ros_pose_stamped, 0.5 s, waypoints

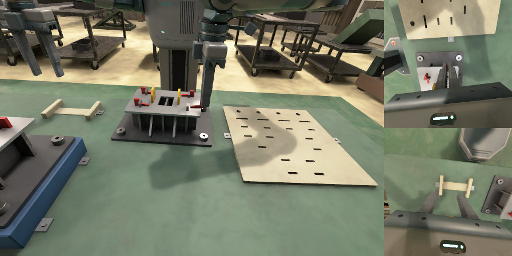R 508 -379 133, 0 0 -100, 4 100 0, 60. L 595 107 104, 1 -1 -100, 100 8 0, 5. Camera 1072 51 358, -80 4 -60, 1 100 6
right_pose: {position: {x: 0.5085, y: -0.3788, z: 0.1335}, orientation: {x: -0.022, y: -1.000, z: -0.002, w: 0.002}}
right_gripper: {position: 0.0596}
left_pose: {position: {x: 0.5953, y: 0.1068, z: 0.1040}, orientation: {x: 0.678, y: 0.735, z: -0.001, w: 0.004}}
left_gripper: {position: 0.0049}

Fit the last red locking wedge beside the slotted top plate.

right_pose: {position: {x: 0.5085, y: -0.3786, z: 0.1335}, orientation: {x: -0.022, y: -1.000, z: -0.001, w: 0.002}}
left_pose: {position: {x: 0.5951, y: 0.1018, z: 0.1003}, orientation: {x: 0.678, y: 0.735, z: -0.001, w: 0.004}}
left_gripper: {position: 0.0000}
